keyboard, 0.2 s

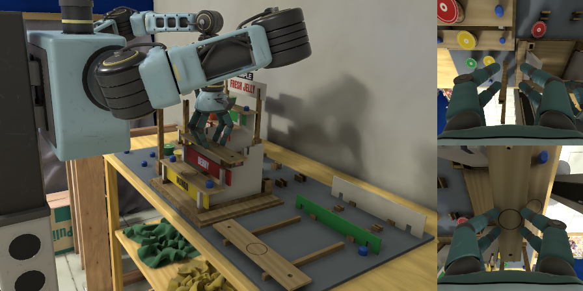R -12 313 989, 0 100 -1, -85 0 -53, 33, tips 19 -25 131, 19 25 132, -19 25 130, -19 -25 130. L -27 237 1190, 0 100 0, 54 0 -84, 30, tips 19 23 131, 19 -23 131, -19 -23 131, -19 23 131. Base. Camera 477, 1 31 95, 100 -3 0

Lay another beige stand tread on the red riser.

R> f4 w1 x15 L> x1
